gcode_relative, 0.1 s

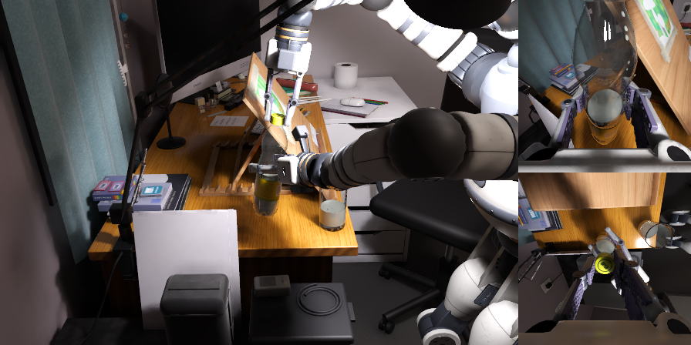R 466 -81 284, 18 5 -98, -98 11 -18, 30. L 495 -84 160, 58 -75 -31, -81 -56 -17, 54. Camera 465 815 608, 5 -89 -46, -100 -3 -5

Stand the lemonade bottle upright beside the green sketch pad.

T1 G91 G1 X0.0 Y0.0 Z0.0 A0.0 B0.0 C0.0 S19.9
T2 G91 G1 X0.0 Y0.0 Z0.0 A0.0 B0.0 C0.0 S48.4
